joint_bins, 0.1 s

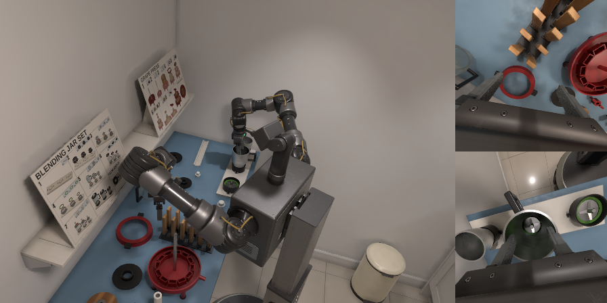R joints 116 55 -131 96 -79 17 108, 459 -490 154, -17 -4 -98, -29 96 1, 63. L joints 123 18 -128 114 -53 18 -133, 480 161 201, 0 0 -100, -71 71 0, 110. Torso joints 784. Base. Camera -281 976 1364, 39 -70 -60, -83 -55 10

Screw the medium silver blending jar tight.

132 127 122 136 133 121 93 146 128 128 128 128 128 128 128 255 129 128 128 128
